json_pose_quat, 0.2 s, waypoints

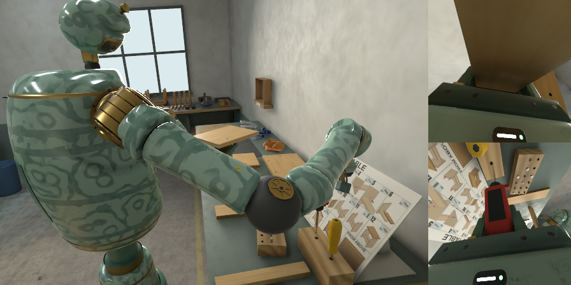R 504 -379 1073, 24 43 -87, -87 49 0, 42. L 560 115 1069, 88 8 47, -9 100 0, 76. Base. Camera -90 -726 1443, 53 78 -32, 81 -58 -7
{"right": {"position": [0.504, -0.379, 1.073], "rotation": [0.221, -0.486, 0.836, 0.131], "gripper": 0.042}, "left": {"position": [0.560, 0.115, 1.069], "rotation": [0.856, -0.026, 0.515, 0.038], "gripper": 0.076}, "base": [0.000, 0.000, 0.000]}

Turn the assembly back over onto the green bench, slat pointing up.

{"right": {"position": [0.505, -0.379, 1.071], "gripper": 0.031}, "left": {"rotation": [0.857, -0.024, 0.513, 0.040], "gripper": 0.065}}
